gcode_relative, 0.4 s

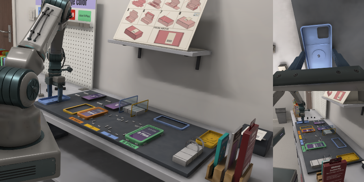R 280 523 797, 0 0 -100, 41 -91 0, 75. Base. Camera 16 -801 1223, 48 84 -26, 88 -47 9

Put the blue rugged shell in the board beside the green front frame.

G91 G1 X13.7 Y-27.8 Z24.7 A0.0 B0.0 C0.0 S72.8
